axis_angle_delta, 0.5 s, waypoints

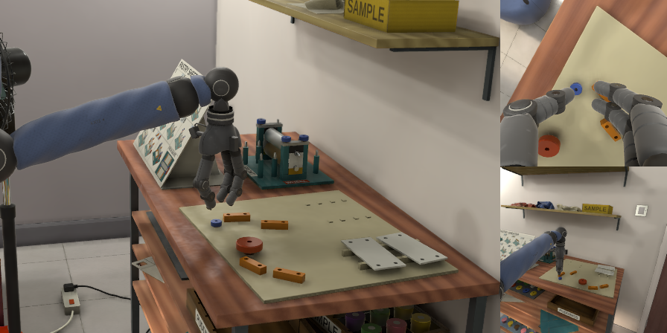R 461 -605 833, 1 0 -100, 99 -15 1, 28, tips 0 -26 176, 15 25 178, -15 24 178. Base. Camera -1007 -1558 1464, 82 49 -30, 52 -85 4

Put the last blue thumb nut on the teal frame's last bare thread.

position: -1.8 -0.3 -1.5; rotation: -0.04 0.12 0.99 5.1; gripper: 2.7; thumb: 0.0 0.0 0.1; index: 0.0 0.0 0.0; middle: 0.0 0.1 0.0
base: 0.0 0.0 0.0
